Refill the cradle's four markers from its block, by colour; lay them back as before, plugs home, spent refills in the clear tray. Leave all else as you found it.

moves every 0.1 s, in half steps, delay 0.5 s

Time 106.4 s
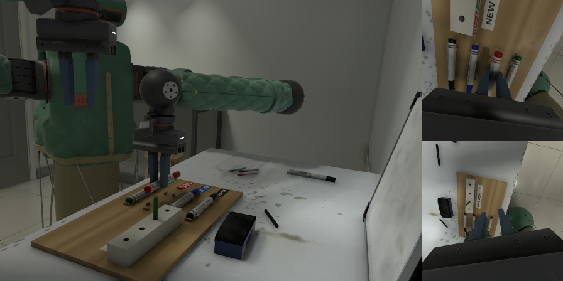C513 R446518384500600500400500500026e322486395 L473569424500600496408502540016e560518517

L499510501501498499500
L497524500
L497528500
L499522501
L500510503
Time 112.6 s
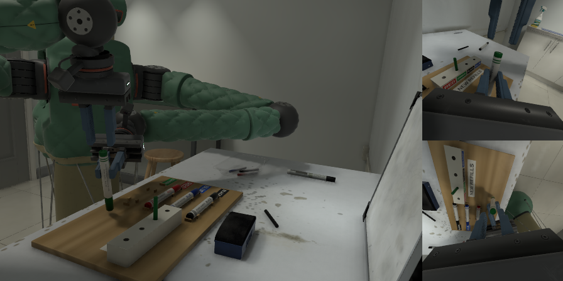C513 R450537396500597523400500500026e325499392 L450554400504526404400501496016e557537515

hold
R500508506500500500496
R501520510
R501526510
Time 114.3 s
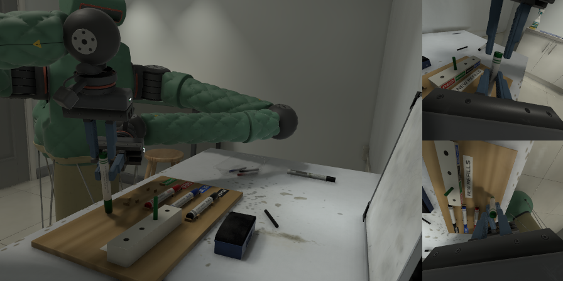C513 R450544399498597524400498500015e325502392 L450555400503524403400500497016e557539516

R501454489 L502494506
R501452483494504500500 L513482515507496507500
R503454473487508501500e514470504 L528472531516488515500
R507478459477516501500 L550472557532478527500
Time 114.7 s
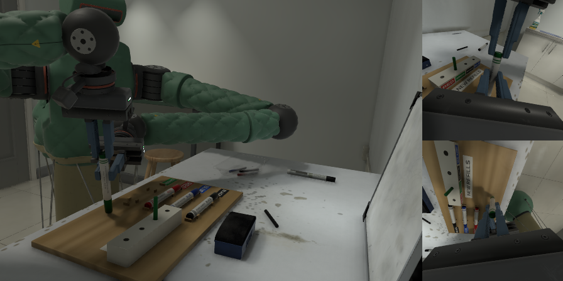C513 R450544399499597524400499500014e325502392 L450554400503524403400500497016e557538515

R509512450467522502500 L572480581547468538500
R508558455470520502500 L585490599557462549500
R506594473480512502500e513534494 L586498606559458552500
R502620487490506501500e506554492 L588500609561454550500
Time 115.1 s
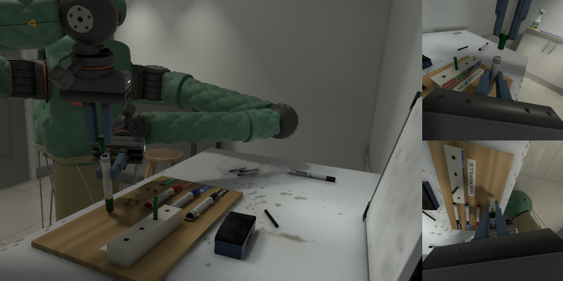C513 R450535396499597523400499501014e326498392 L451554401503526403400498496016e558538517

R499622496496502498500e506562492 L584500613558448547500
R497614500e507562493 L581502615556442542500e527478578
R499596501e509554495 L579504617553434536500
R497566503e510542496 L578504621551426530500
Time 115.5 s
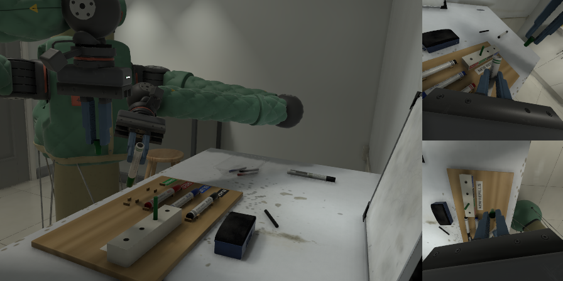C513 R452537386500600505401499514014e327494393 L465550416511555417407477472016e564530527

R497538503e509528498 L576504622551420524500
R499512501 L573506622551416521500
L568508619548416524500
R499500501 L563512613540424542500
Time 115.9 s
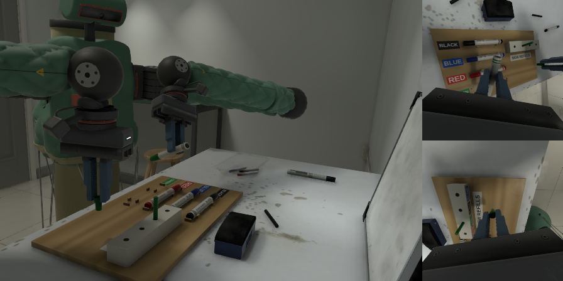C513 R452560384499600500401499517014e326505392 L481551436511584447430468436016e571524546

L555514601527436561500
L543516579510456577500
L531512553491472583500
L524508533478484584500
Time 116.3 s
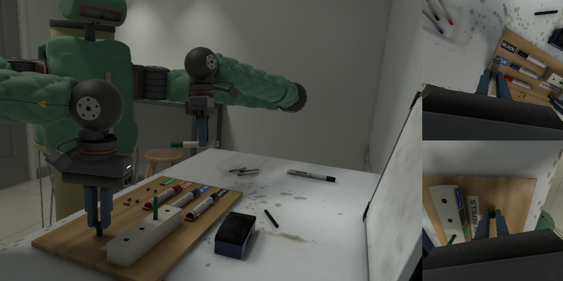C513 R452573385500600500401500517014e326509391 L499552465508599491489492401016e575521563

L517504519471490576500
L512502511472494559500
L508500506479498543500
L501498501489500521500
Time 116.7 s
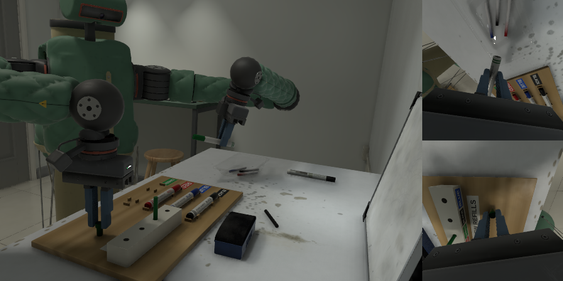C513 R452573385500600500401500517014e326509391 L510555485467594508530518406016e576524596

hold
hold
hold
hold
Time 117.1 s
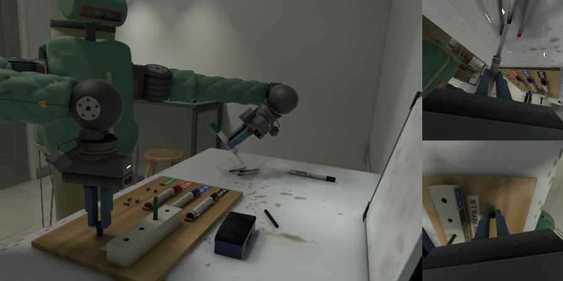C513 R452573385500600500401500517014e326510391 L514557490426567491528519406016e571524622

hold
hold
L496498501
hold
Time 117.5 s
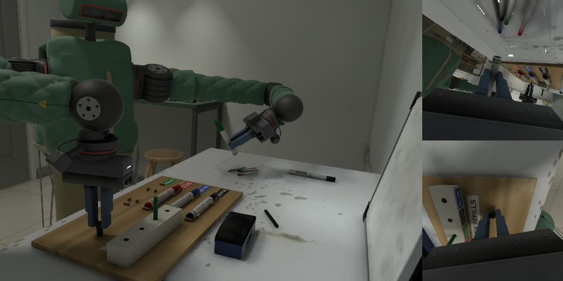C513 R452573385500600500401500517014e326510391 L515557491418555486527515405016e570524624

hold
L497496500
hold
R497500500500500500512 L496496498503500492500
L493496498513500475500e510500469
L489494494522502456500
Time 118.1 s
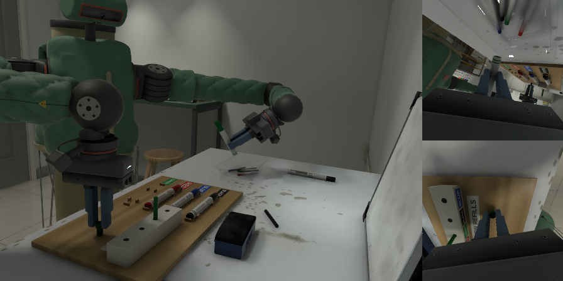C513 R452573385500600500401500517014e326510391 L515557491418555486526515405016e570524624

L484490488528504438500
L477488477527510425500
L472486466522518416500e527500332
R499496501 L464482444508530415500
L452478419490546423500
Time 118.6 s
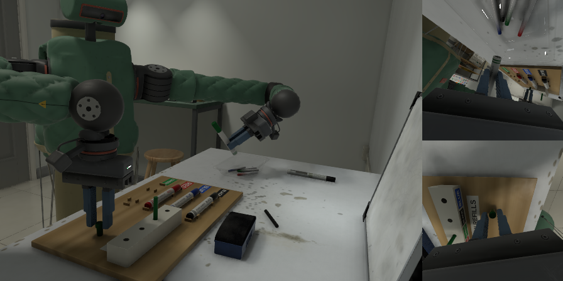C513 R452573385500600500401499517026e326510391 L514557490425565490528518406016e571524622

L440480399473564439500
L433484388460578461500
R500484503 L428488382452584473500e485510398
R500464503 L424490381449584478500e482514417
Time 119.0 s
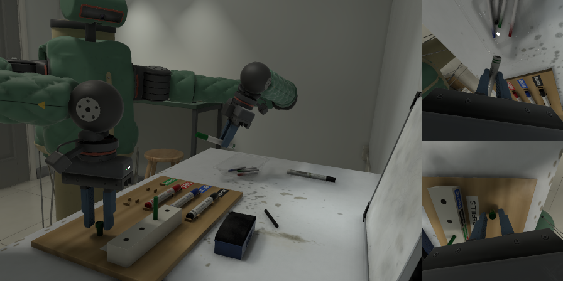C513 R452574385500600500401500517026e326510391 L510555484470595508530518406016e576524598

R499434501e508474501 L418490380449582476500e482518422
R499404501e510458502 L418492383449574470500e478522424
R518392503500494500500e530454503 L412494383446568463500e471524419
R549412507500486500500e561468502 L412496386444560458500
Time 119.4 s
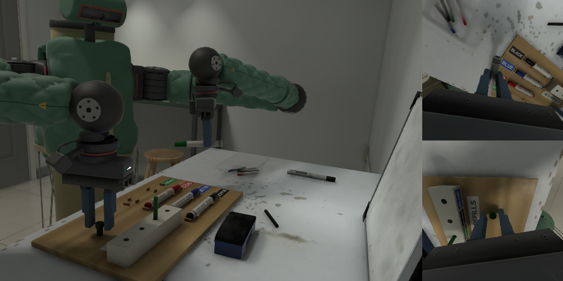C513 R453573385500600500401500517026e326510391 L498552463509599490485492401016e575523562

R583444512500478500500e593480503 L412496388442552453500
R607476515500474500500 L410498390438548448500
R596506511500476500500 L411502400439544450500
R563524508499484499500 L416508409445538453500
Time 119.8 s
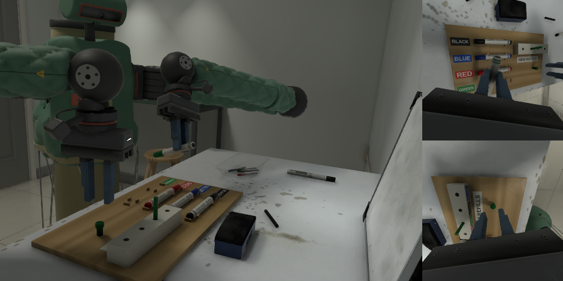C513 R453558385500600500401500516026e326504392 L481550437512586450433470433016e571524545

R528530505499492499500 L429516429456530462500
R507526505 L449526454472522474500
R499516501 L473526479485512486500
L492516494493504495500
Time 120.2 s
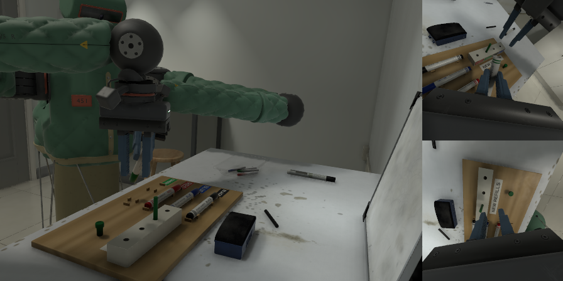C513 R468549386500600501400500503026e342498393 L465550416512557419408477469016e564530527

R499500501
hold
L499498501
hold
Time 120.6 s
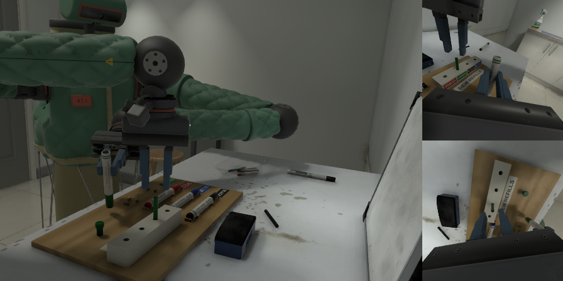C513 R477555388500600500400500495026e351501393 L450553400503525403400499496016e557538516

hold
R499510501500500500490
R497522503
R497528503e507518499
R499522501
R499510501
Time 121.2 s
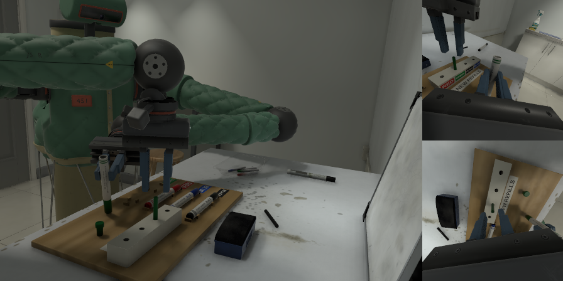C513 R477556388500600500400500495026e351502393 L450555400503523403400500497016e557541516

hold
hold
hold
hold
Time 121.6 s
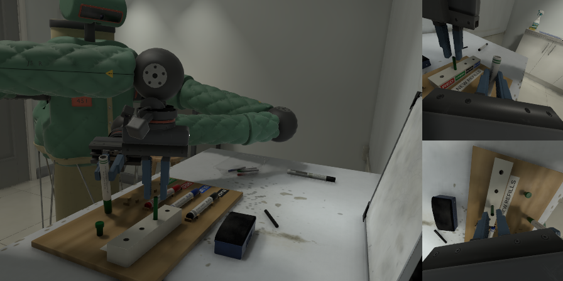C513 R477560388500600500400500495016e351504393 L450555400503524403400500497016e557540516

R499498501
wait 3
R499496501499498499497
hold
R499496501500500500500
R499498501500500500497
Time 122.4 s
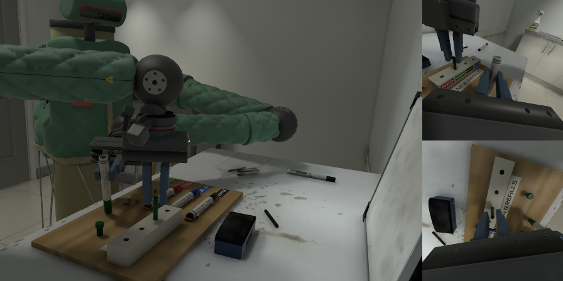C513 R477562388500600500400500495016e351504393 L450555400503524403400500497016e557540516

R499498501500500500500
R499496501500500500497
R499496501
hold
R499486501
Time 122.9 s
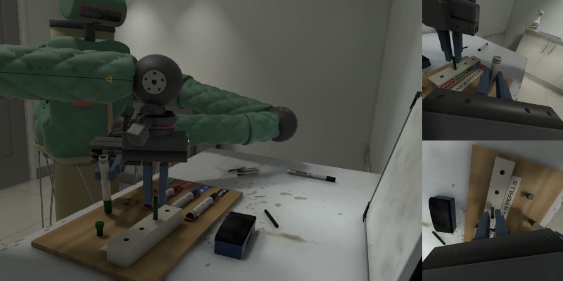C513 R477562388500600500400500494013e351504393 L450555400503524403400500497016e557540516

R499466501
R499442501500500500496
R499418501e512470505
R497400503e512456508
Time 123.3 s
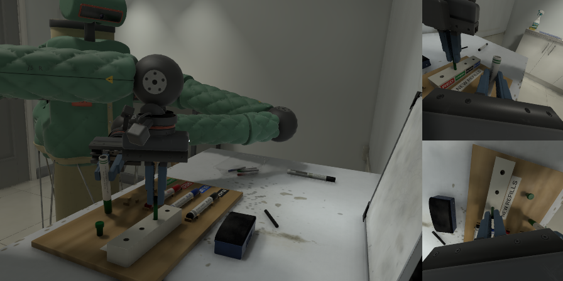C513 R477562388500600500400500494007e351504393 L450555400503524403400500497016e557540516

R497386503500500500508e514452509
R483388505503502500500e501460507
R458396510511504501500e479470503
R425428515518504503500e449492497
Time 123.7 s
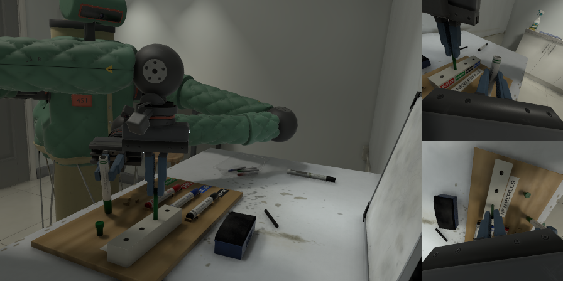C513 R477556387500600500400500494007e351502393 L450555400503524403400500497016e557540516

R397458522525506502500e423516491
R392484523527506503500e413526492
R407498521524506503500
R442508519517504501500
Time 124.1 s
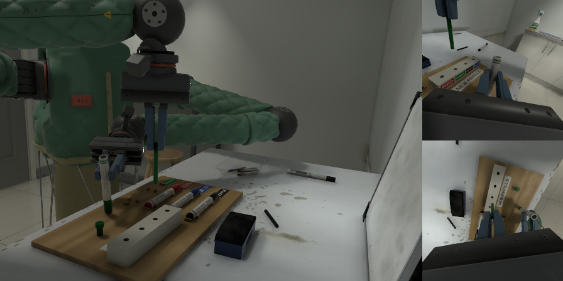C513 R476534388500600501400500495007e350490395 L450555400503523403400500497016e557540516

R471518515
R492516509
R500508506
hold
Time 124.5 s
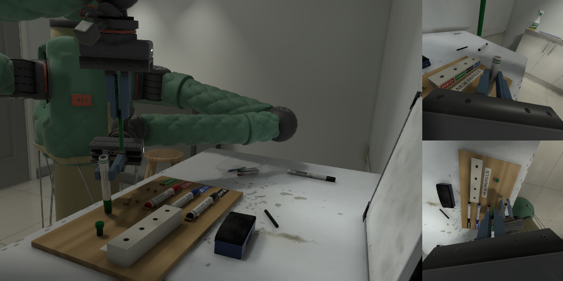C513 R460524391499599514400500498007e334490394 L450555400503524403400500497016e557540516

hold
hold
hold
hold
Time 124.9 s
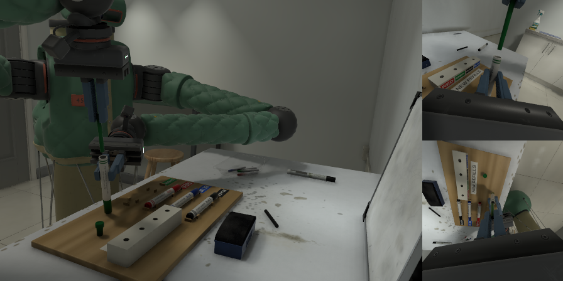C513 R450527394499597523400499500007e326494393 L450555400503524403400500497016e557540516

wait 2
R500506506501500501500
R499514508
R498526510
R499534511
R499546514
R498550515
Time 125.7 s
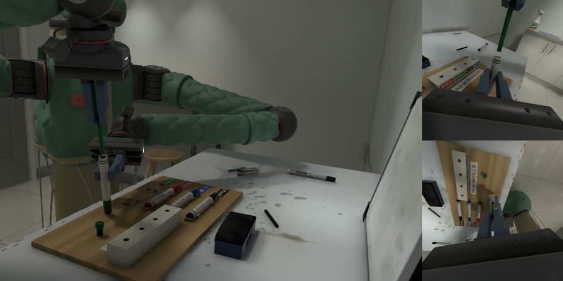C513 R450527394499597523400499500007e326494393 L450555400503524403400500497016e557540516

R498550515
R498540513e503520497
R498522507
hold
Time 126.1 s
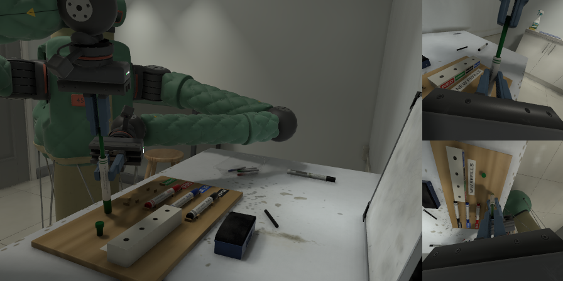C513 R450533396499597524400498500007e326497393 L450555400503524403400500497016e557540516

hold
hold
R500496503500500500519
hold
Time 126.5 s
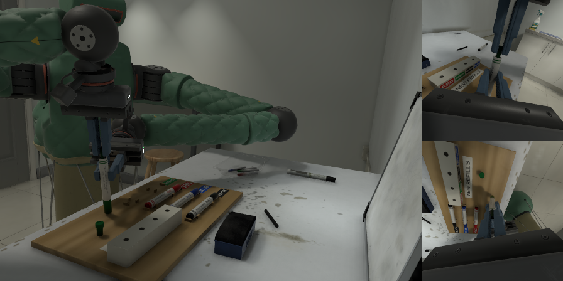C513 R450543399499597524400498500007e325501392 L450555400503524403400500497016e557540516

hold
hold
R500488500
R500470494
R504458483494502500500
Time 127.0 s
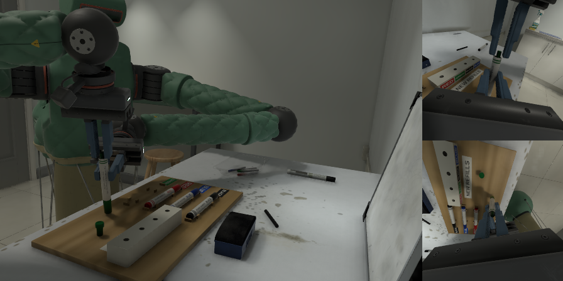C513 R450544399499597524400498500024e325502392 L450555400503524403400500497016e557540516

R506458468484508500500
R508476455476516500500
R512504447469520501500
R510542454472518501500
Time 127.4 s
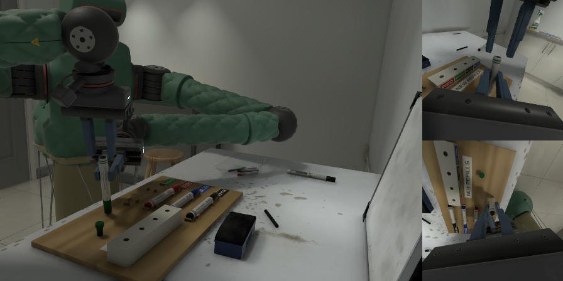C513 R450543398499597524400498500026e325501392 L450555400503524403400500497016e557540516

R506582471482512500500e514526495
R502606487492506499500e507544493
R499610496e507552493
R499594501
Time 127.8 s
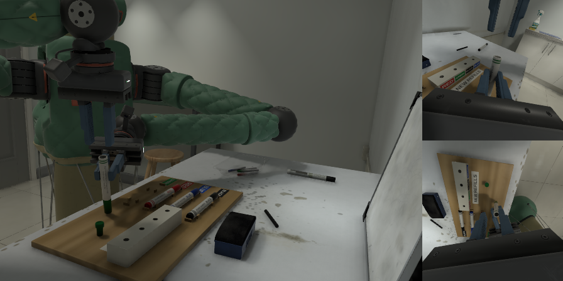C513 R451537391500599512400499508026e326496393 L450555400503524403400500497016e557540516

R500564503
R500534503
hold
hold
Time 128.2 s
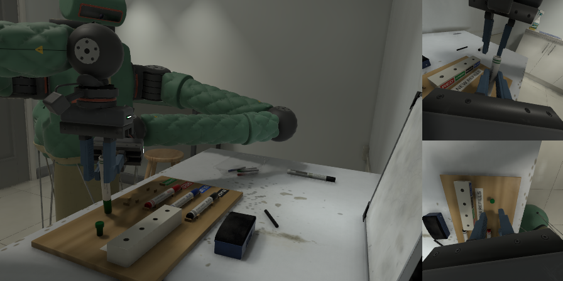C513 R453554385500600501401500516026e326499392 L450555400503524403400500497016e557540516

hold
R499498501
hold
hold
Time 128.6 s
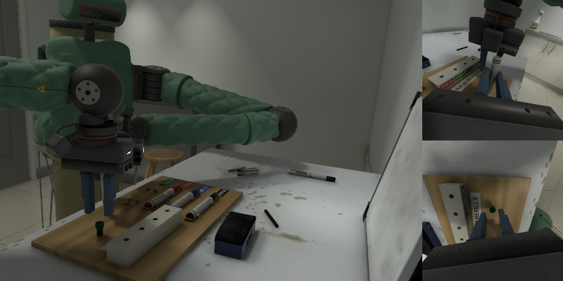C513 R452567385500600501401500516026e326507392 L450555400503524403400500497016e557540516

hold
R501508501499502501496
R501520501
R500526500
R499522501
R499510501
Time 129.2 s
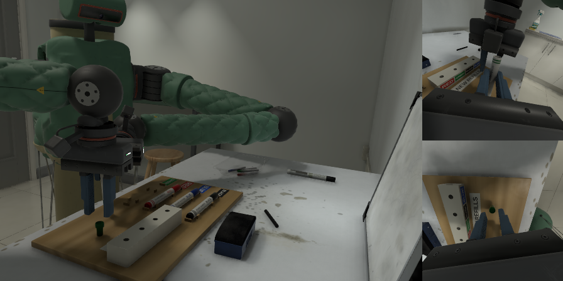C513 R452567385500600501401500516026e326507392 L450555400503524403400500497016e557540516

hold
hold
R500498503
hold
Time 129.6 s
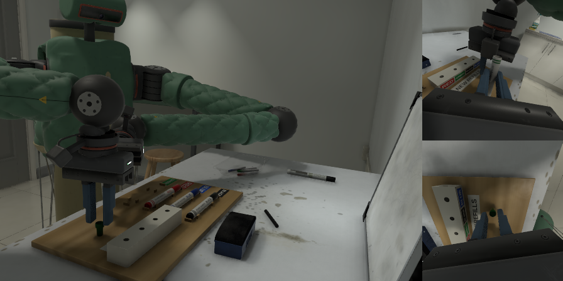C513 R452572385499600500401499517022e327509391 L450555400503524403400500497016e557540516

hold
R500496503500500500496
hold
hold
R499498501499500499496
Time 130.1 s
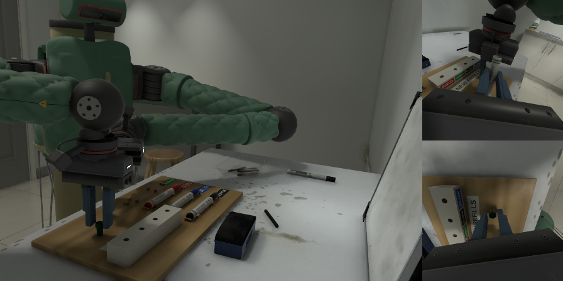C513 R452573385499600500401499517022e326510391 L450555400503524403400500497016e557540516

hold
R499498501500500500496
hold
R501498501500500500496
